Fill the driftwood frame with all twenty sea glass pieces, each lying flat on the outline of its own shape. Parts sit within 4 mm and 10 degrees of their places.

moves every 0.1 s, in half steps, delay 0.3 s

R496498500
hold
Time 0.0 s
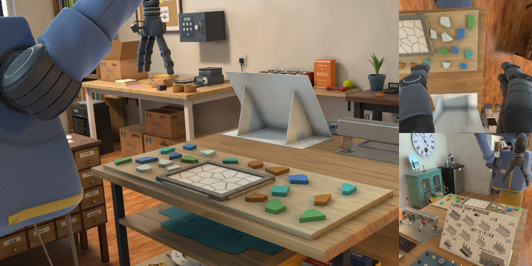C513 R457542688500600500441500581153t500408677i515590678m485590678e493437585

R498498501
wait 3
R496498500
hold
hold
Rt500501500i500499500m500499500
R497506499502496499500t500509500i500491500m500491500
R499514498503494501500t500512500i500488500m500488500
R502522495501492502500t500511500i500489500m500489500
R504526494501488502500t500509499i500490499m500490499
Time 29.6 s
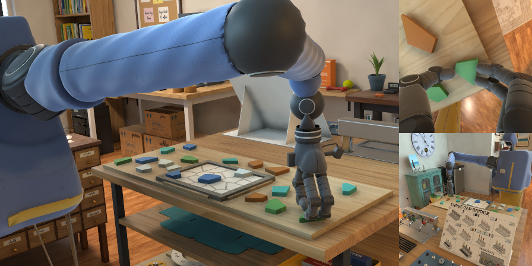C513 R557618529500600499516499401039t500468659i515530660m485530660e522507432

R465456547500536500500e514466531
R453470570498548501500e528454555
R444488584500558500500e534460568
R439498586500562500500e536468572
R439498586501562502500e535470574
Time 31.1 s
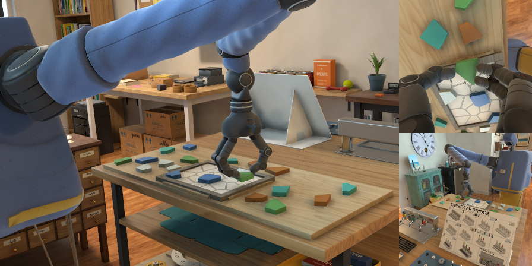C513 R521608583499600499406498466039t500468659i515530660m485530660e541484486

R434496595503568501500e503500607
R430496597503570501500e501506610
R430498597501570502500e494508615
R440506585501562502500e494514600
R454516566502548499500e496522577
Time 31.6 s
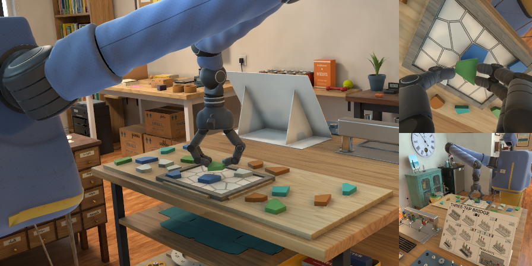C513 R503608609499600500405499530039t500468659i515530660m485530660e544481518

R471514538502528499500e500520542
R488506512503512501500e501514511
R496498502503502501500
hold
hold
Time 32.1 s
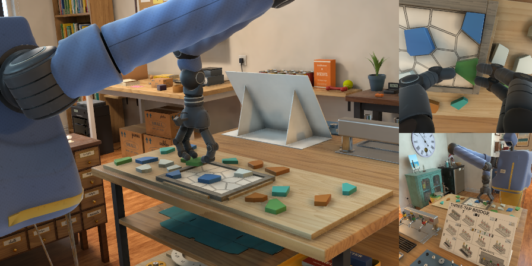C513 R489611629499600500431499573039t500468659i515530660m485530660e542483544

R498500501
R498504501
R499512498
R497518499
R498518501t500503499i500498499m500498500
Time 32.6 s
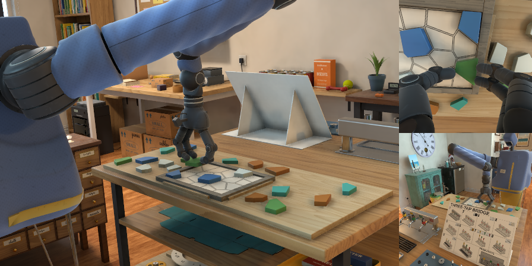C513 R489611629499600501432498573039t500468659i515530660m485530660e542484544

R496512502t500499500i500501500m500501500
Rt500498500i500502500m500502500
Rt500497500i500503500m500503500
hold
hold
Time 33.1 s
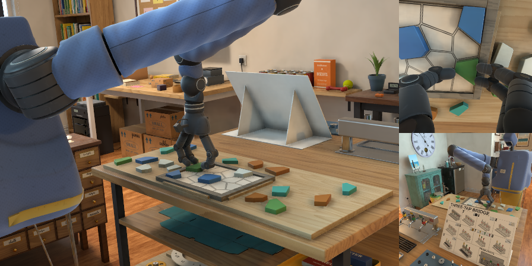C513 R490616629499600501432498573039t500468659i515530660m485530660e543487545

R498488501
R496470502t500498500i500502500m500502500
R480464505i500502501m500502501
R459472511500496500500e488478521
R437484521499492498500
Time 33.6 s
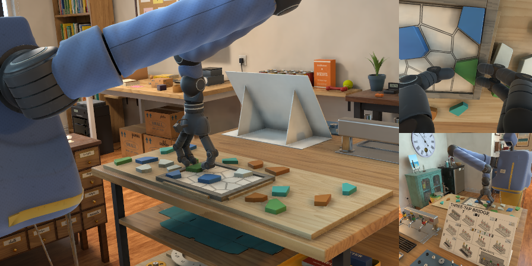C513 R489615629499600501432498573045t500466659i515533660m485533660e543487545

R418492527499490498500
R405498529498490501500
R403498528501490502500e472500577
R404500527501490502500e467498580
R404502527500490500500
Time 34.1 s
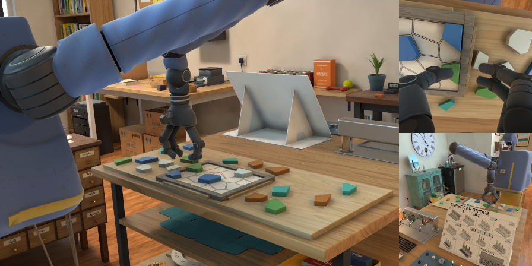C513 R477609633500600501428499570048t500464659i515535661m485535661e538481556

R414512525500490500500
R436526519501492502500
R463524511501496502500
R484510503
hold
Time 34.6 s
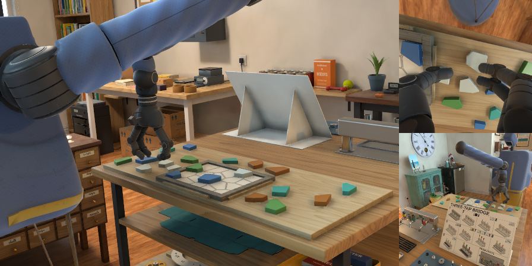C513 R451611640500600501422500562048t500464659i515535661m485535661e528481580

hold
R498500501
R499510503
R499520503
R499518503
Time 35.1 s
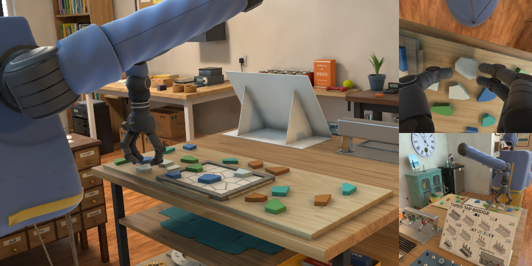C513 R447614642499600501421499561048t500464659i515535661m485535661e527484585

R498508501t500504500i500496499m500496499
Rt500505500
Ri500496499m500496499
Rt500502499i500499499m500499499
Rt500504498i500498499m500498499
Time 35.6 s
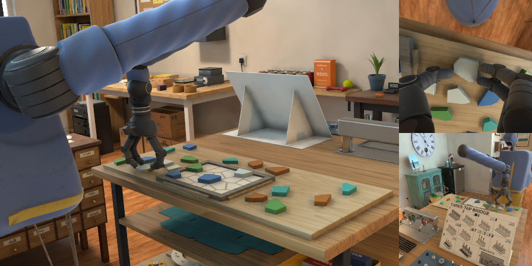C513 R447618642499600501421499561048t500464659i515534661m485534661e527487586

Rm500498499
hold
Rt500505498i500497499m500497499
hold
Rt500506498i500496499m500496499
hold
R498498501
R498496501
hold
R497492499e498494496
R497478499500498500500e499480489
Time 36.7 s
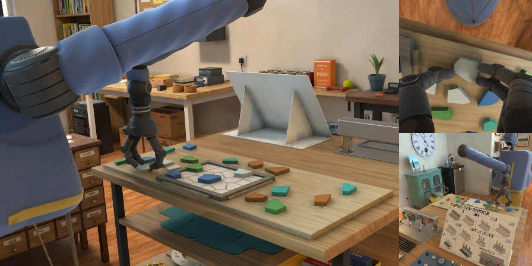C513 R447618642499600501421499561043t500467659i515532660m485532660e527487586

R499462498500492500500
R508456494500474500500
R519460489500452500500
R530474484498434501500e514476454
R535490479498422501500e515484456
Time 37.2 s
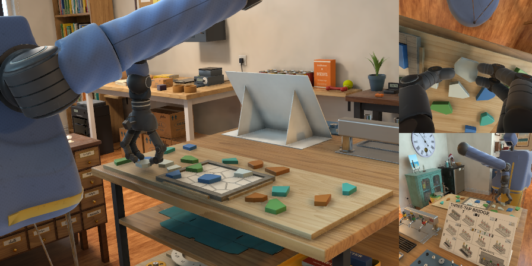C513 R447612642499600501418499556043t500467659i515532660m485532660e527483584

R537496480500418500500e515490457
R537498480500418500500e514492460
R537498480499418498500e514492463
R536498479499418498500e512492464
R536498479499416498500e513490461
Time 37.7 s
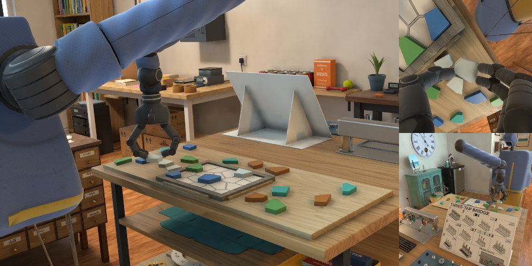C513 R457608637498600500400498491043t500467659i515532660m485532660e530476573

R536498479500416500500e510488460
R536498479500416500500e510490460
R535496481500418500500e509490463
R537496480499418498500e509490463
R537498480499416498500e509492463
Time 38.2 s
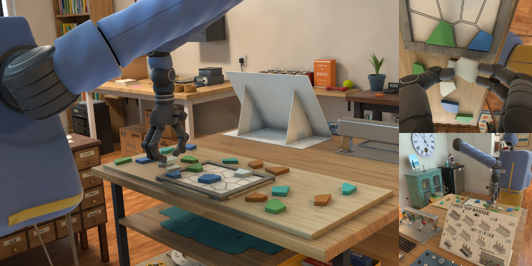C513 R468608631499600499438498422043t500467659i515532660m485532660e533473562

R536498479499416498500e508492461
R536496479500418500500e507492459
R536496479500418500500e507492459
R536498479499416498500e508494461
R535498479499416498500e506494462
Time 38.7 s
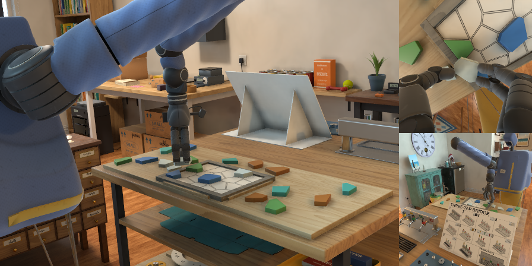C513 R479608625500600498514498401043t500467659i515532660m485532660e535470552

R535496481500418500500e507494457
R537496480500418500500e507496455
R531508481499428498500e509504467
R524518485499444498500e509510481
R513514494500466500500e507510488
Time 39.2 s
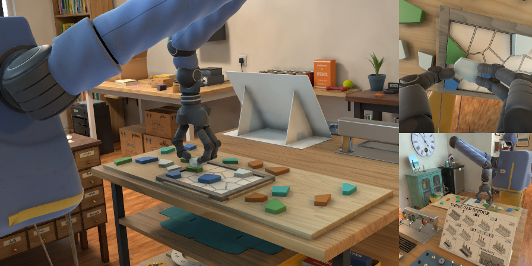C513 R490608619501600499581498441043t500467659i515532660m485532660e536468541

hold
R497498499
R497496499499500498500
R497498499
R496502500
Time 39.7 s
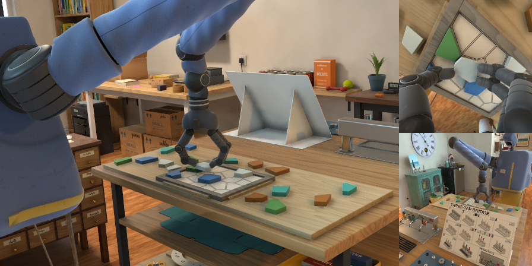C513 R495611616501600499597499474043t500467659i515532660m485532660e537468537

R495506498
R495512498
R496518500t500505498i500496499m500496499
R498516501t500502499i500498499m500498499
R498508501t500499500i500501500m500501500
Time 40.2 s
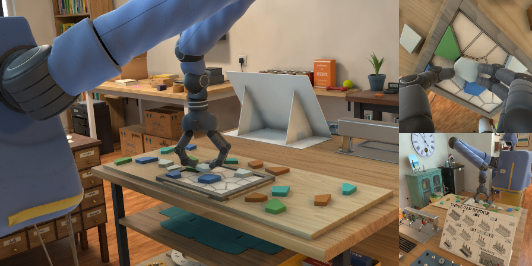C513 R494612616502600499597498474043t500467659i515532660m485532660e537469537

R496502502t500498500i500502500m500502500
Rt500497500i500503501m500503501
Rt500498500
hold
R498484501t500499500i500500499m500500499
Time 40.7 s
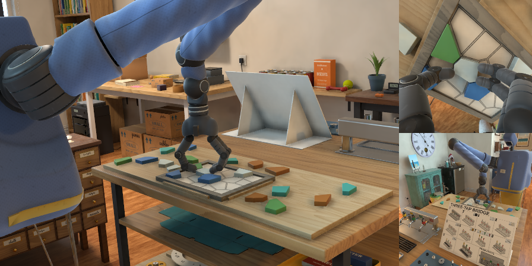C513 R494616616502600499597498474045t500466659i515533660m485533660e538472539

R495466504t500498502i500501501m500501501
R486464522500504500500
R477474546500506500500e486484535
R466486573500508500500e481492568
R457494593500510500500e479502592
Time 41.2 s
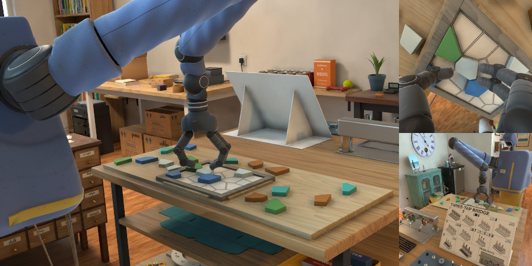C513 R494612617502600499596498474049t500464660i515535661m485535661e538470538

R453498602500512500500e476508600
R451498602502512499500e471510598
R450498601502512499500e469514594
R450496601500512500500e466516593
R452498600502512499500e461516591
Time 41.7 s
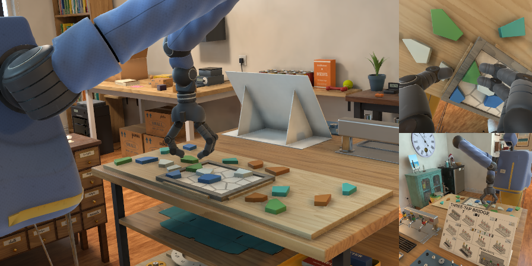C513 R484609640502600499593498464051t500463661i515536662m485536662e531468559

R452498600502512499500e460518585
R452498600502512499500e458520584
R451498602503512501500e454520581
R453500602503512501500
R454502599502512499500
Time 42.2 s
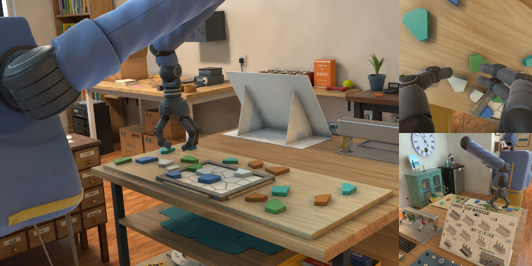C513 R471609668502600498589497454051t500463661i515536662m485536662e520471586

R459514583502510499500
R469528561502508499500
R484522532
R493508510
hold
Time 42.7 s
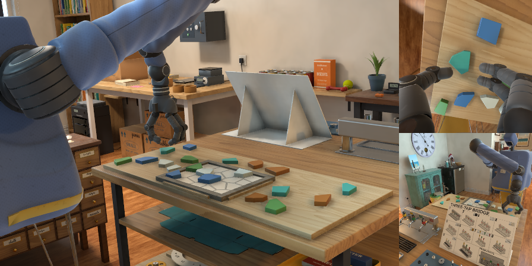C513 R459612694501600498583498444051t500463661i515536662m485536662e506477608

hold
hold
hold
R500510500
R499522498t500505498i500495498m500495498
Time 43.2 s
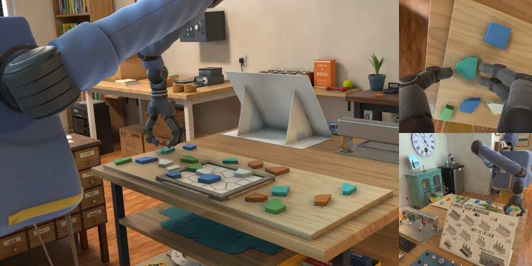C513 R458614697501600499582498443051t500463661i515536662m485536662e503480612

R497518499i500489498m500489498
R497508499i500495498
Ri500495499m500495499
R496500500t500499500i500499499m500499499
Rt500502499i500498499m500498498
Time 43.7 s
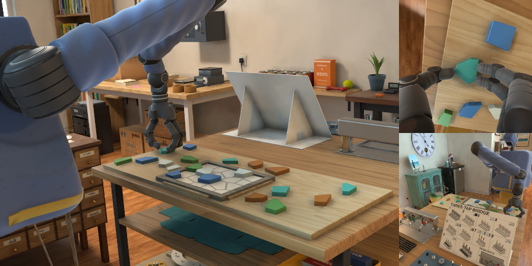C513 R458618697502600499582498443042t500466659i515531660m485531660e504482613

Rt500504499i500497499m500497498
R498498501
Rt500504499m500496499
R497496499
R497492499
R497478499500502500500
R498462492500508500500
R508454470499526498500
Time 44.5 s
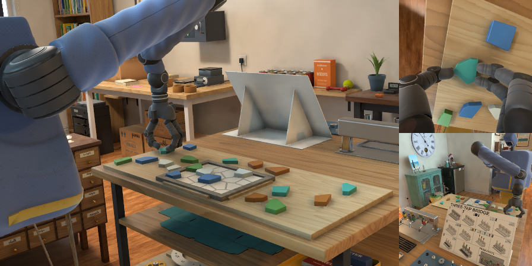C513 R458617697501600499582498443042t500466659i515530660m485530660e504482613

R516458444499548498500
R525474422500568500500e560500434
R532492403500584500500e572514422
R532498399500590500500e574522417
R531498397498590501500e569526417
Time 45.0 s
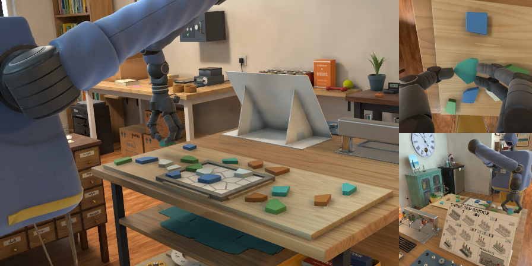C513 R461608688502600499564498423042t500465659i515530660m485530660e509478606

R531498397498590501500e565524412
R530498398498590501500e560524410
R531498397498592501500e555524406
R533500396498592501500e551522401
R532500394496594502500e547522397
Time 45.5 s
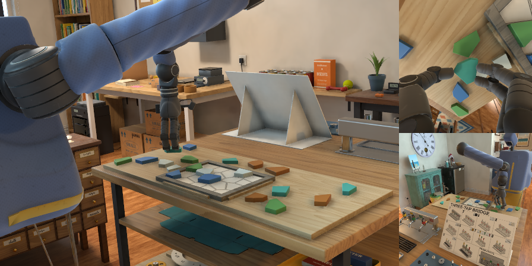C513 R470608660500600500483500401042t500466659i515530660m485530660e528483582

R533498392496594502500e541520390
R530502400497588499500e533512396
R524512420497572499500e515488423
R515516447498550501500e503484450
R504510476498524501500
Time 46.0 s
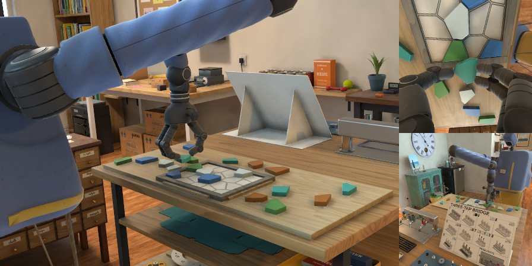C513 R480608630499600500412499452042t500465659i515530660m485530660e542488553

R499502494
hold
hold
R496500500
R496506500
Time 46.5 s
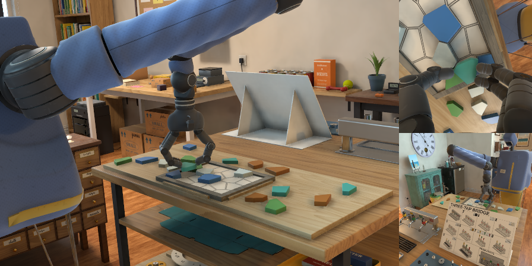C513 R483611620498600500402498481042t500465659i515530660m485530660e544486541

R496512500
R498514501t500503498m500497499
R498510501t500501500i500499500m500499500
R497504499t500499501i500501500m500501500
hold
R496496500
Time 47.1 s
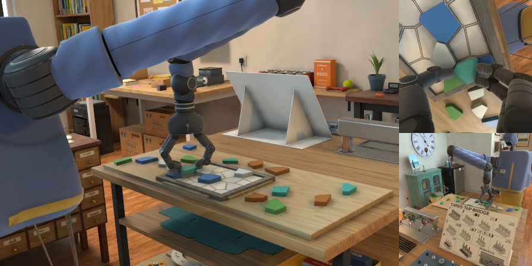C513 R482614620498600500402498481042t500465659i515530660m485530660e544488542

R496496502i500501500m500501500
R498492501i500502500m500502500
R498478501t500501498i500503500m500503500
R494466507500502500500t500499500i500504502m500504502
R481474526500504500500
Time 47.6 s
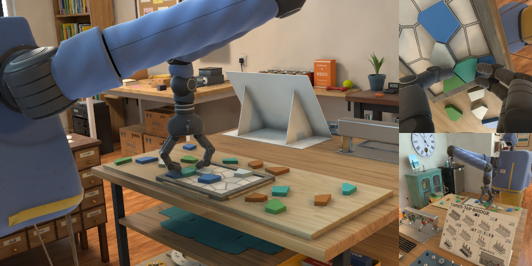C513 R482614620498600500402498481044t500465660i515531660m485531660e544489542

R468488550499508498500i500502501m500502501e485490558
R456496576499512498500e477496588
R447498593500514500500t500499500e471502599
R440500599500516500500e466508606
R442502593500516500500e468512597
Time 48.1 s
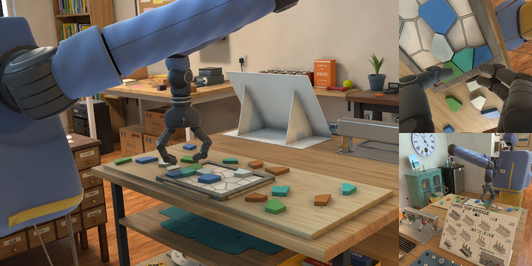C513 R479609626499600500401499484049t500464660i515535662m485535662e542485548

R453516575502512499500e473522579
R465528554503508501500e482530557
R482520528503504501500
hold
R497498499
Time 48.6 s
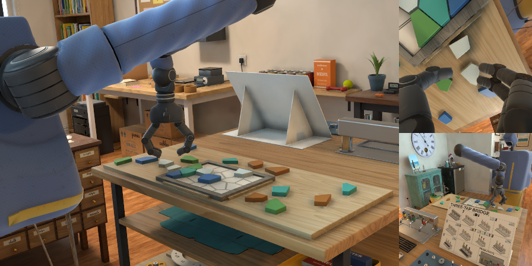C513 R465611651499600499400499498050t500463660i515535662m485535662e532487576

hold
hold
hold
R498512501
R498524501t500504499i500496499m500496499
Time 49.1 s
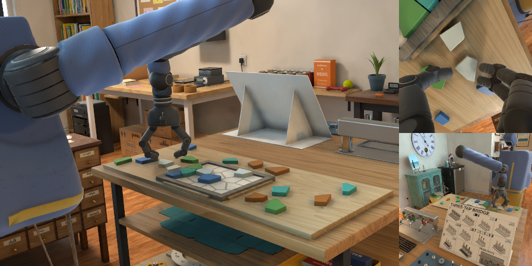C513 R463614654498600500400498500050t500463660i515535662m485535662e531489580

R498518501t500505499i500495499
R498506501t500505499m500496499
Ri500496499m500496499
Rt500502499i500499499m500499499
Rt500504499i500498499m500498499
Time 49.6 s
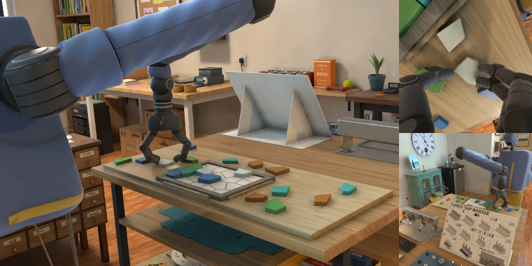C513 R463618654498600500400498500043t500467659i515532661m485532661e531492581

Rt500506498i500497499m500498499
Ri500496499m500497499
R497498499t500506498m500496499
R497496499t500507498
R497492499t500507497i500495498
R497478499
R502462495
R517454474500502500500
R536458450e522472430
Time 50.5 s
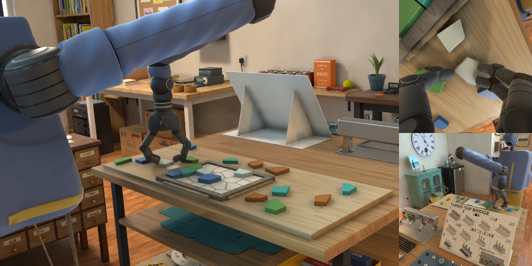C513 R463617654498600500400498500042t500468659i515532661m485532661e532491581

R557474425500504500500e534482402
R571490407e542498383
R577498400498504501500e542506372
R578498402e536506369
R578498402497504499500e529508367
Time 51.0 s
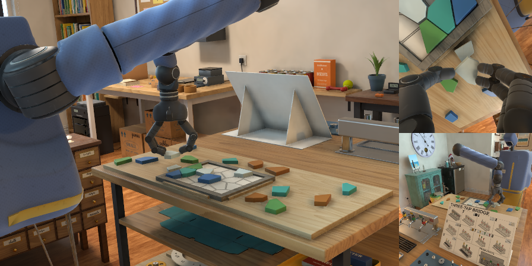C513 R471608643499600501400499502042t500468659i515532661m485532661e536485565

R577498400499504498500e522510362
R577498400499504498500e514514359
R576496398497504499500e506514358
R577496400497504499500e499518361
R574500404497504499500e494522368
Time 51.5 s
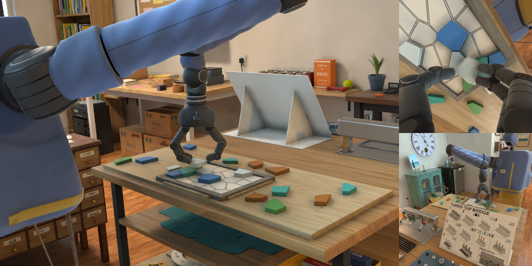C513 R493608615498600501400498505042t500468659i515532661m485532661e545486527

R559508424497504499500e493526395
R541516446e494524430
R520512473
hold
hold
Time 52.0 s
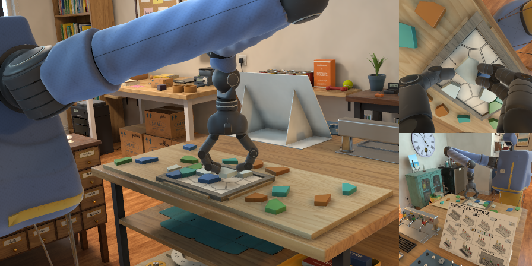C513 R514609589497600501400497509042t500468659i515532661m485532661e545491491

R496498502
hold
R498500501
R498504501
R496514502
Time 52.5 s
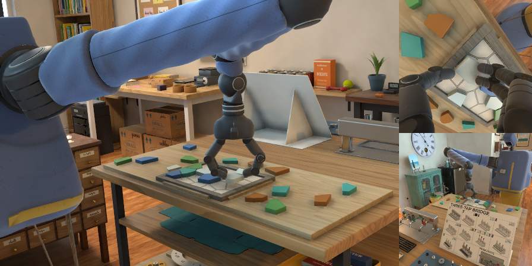C513 R517611585498600500400498509042t500468659i515532661m485532661e544493487

R496520502t500505498i500496499
R498514501t500502500i500499500m500499500
R498506501t500499500i500501500m500501500
Rt500497500i500502500m500502500
Ri500503500m500503500
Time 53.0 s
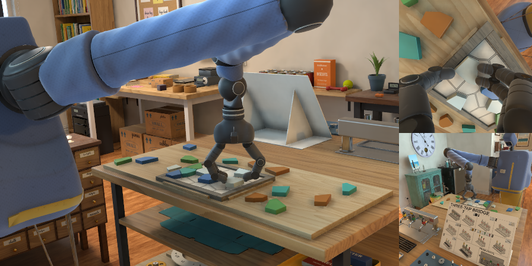C513 R517615585498600500400498509042t500468659i515532661m485532661e545495488

R498498501t500497500i500502500m500502500
R497496499
R497480499502502499500t500499499
R501466493502506499500t500503499i500497499m500497499
R511468473500522500500t500501500i500499500m500499500e486492456
R523476450498540501500t500502500i500497500m500497500e482502429
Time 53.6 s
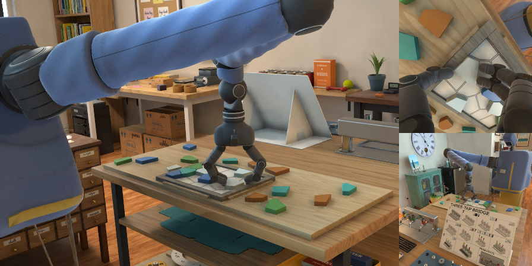C513 R517616585498600500400498509048t500464659i515535661m485534661e545496488

R536488426500558500500t500501500i500498500m500498500e475522399
R546500410500570500500e468536385
R540516420500562500500e470540403
R527528443497544499500
R511520473497524499500
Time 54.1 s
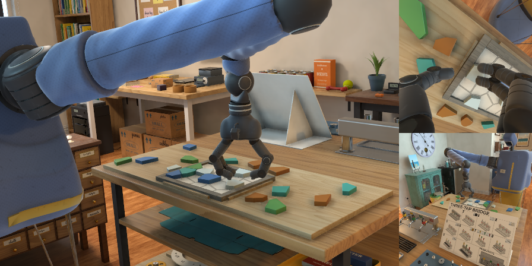C513 R522609575498600501408498538044t500466659i515532660m485532660e541496472

hold
R498498501
hold
hold
hold
